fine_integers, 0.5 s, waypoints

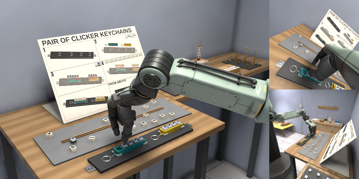R 497 309 55, 4 2 -100, 100 1 4, 8, tips 18 37 148, 21 76 150, 8 52 90, -13 48 80. Base. Camera -148 647 486, 80 -47 -38, -51 -86 0
49701,30890,5494,21962,22255,592,791,1831,3721,14761,2106,7620,14970,755,5224,8988,-1326,4830,7963,0,0,0

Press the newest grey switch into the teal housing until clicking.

49723,30808,5744,21919,22196,524,1127,2024,3401,14939,2101,7702,14970,743,5234,9010,-1324,4830,7974,16,-1,0
